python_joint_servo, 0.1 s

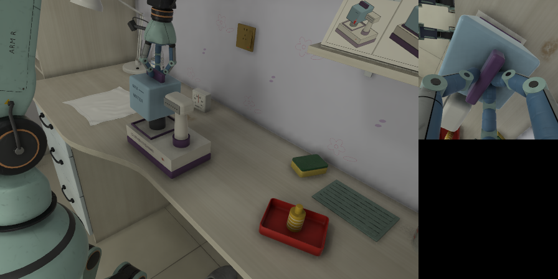R joints 14 3 97 7 75 6, 397 -70 259, -8 10 -99, 92 -37 -11, 12, tips 0 -20 147, 9 7 144, -8 7 144. Torso joints 156. Base. Camera -313 -579 587, 76 35 -55, 44 -90 4
arm.servo_j([0.238, 0.053, 1.691, 0.130, 1.308, 0.111])
arm.gripper.move(0.012)
arm.move_thumb(0.000, -0.020, 0.147)
arm.move_index(0.009, 0.007, 0.144)
arm.move_middle(-0.008, 0.007, 0.144)
torso.move(0.156)
base.move(0.000, 0.000, 0.000)

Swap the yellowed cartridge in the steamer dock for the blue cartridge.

arm.servo_j([0.242, 0.059, 1.690, 0.136, 1.307, 0.109])
arm.gripper.move(0.000)
arm.move_thumb(0.000, -0.001, 0.137)
arm.move_index(0.010, -0.005, 0.141)
arm.move_middle(-0.009, -0.005, 0.140)
